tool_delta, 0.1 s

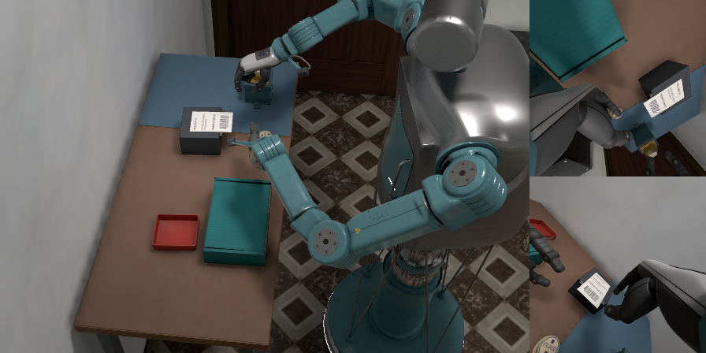R -48 1190 1280, -26 97 -2, -96 -26 -7, 14, tips 15 27 124, 15 67 125, 6 44 74. L -33 1237 1164, -16 10 98, -1 -99 10, 20, tips 15 -22 124, 15 -71 125, 6 -44 74. Base. Camera 2213, 0 77 63, 100 0 0

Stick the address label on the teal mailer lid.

R500500500500500500501t500501500i500500500m500500500 L501500501500500500499t500499500i500500500m500500500 B509448551
